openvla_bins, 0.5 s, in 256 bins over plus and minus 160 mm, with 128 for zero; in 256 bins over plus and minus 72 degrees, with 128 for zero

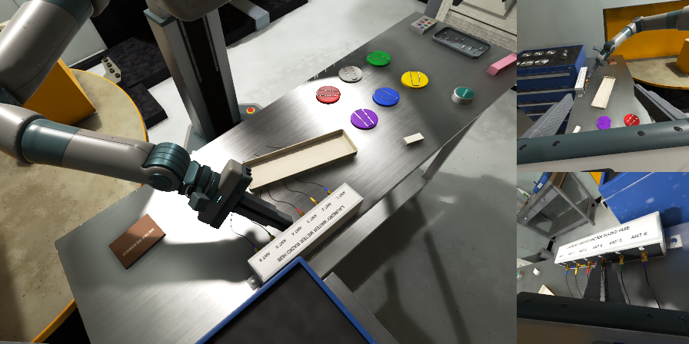R 53 105 601, 84 44 32, -53 77 35, 7. L 328 -369 564, -68 73 7, -64 -64 43, 128. Camera 600, -10 -54 -84

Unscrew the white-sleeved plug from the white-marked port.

129 128 129 76 75 169 0 128 128 128 128 128 128 255
